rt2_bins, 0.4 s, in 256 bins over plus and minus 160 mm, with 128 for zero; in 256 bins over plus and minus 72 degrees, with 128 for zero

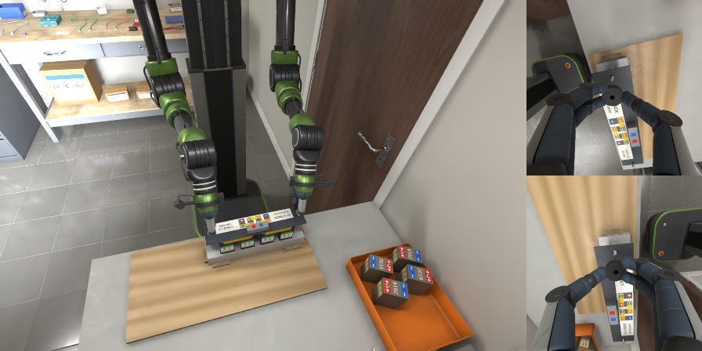R 601 -141 197, 0 0 -100, -100 1 0, 18, tips 0 -18 143, 12 18 146, -12 17 145. L 602 141 198, 0 0 -100, 95 -31 0, 18, tips 0 17 143, 12 -17 145, -12 -18 145. Base. Camera 1068 -141 901, -65 22 -73, 27 96 4

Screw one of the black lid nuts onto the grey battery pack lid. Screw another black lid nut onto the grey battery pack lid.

0 128 120 114 128 128 127 250 128 128 128 128 128 128 128 128 128 130 136 113 128 128 130 251 128 128 129 128 127 129 128 127 129 128 128 128
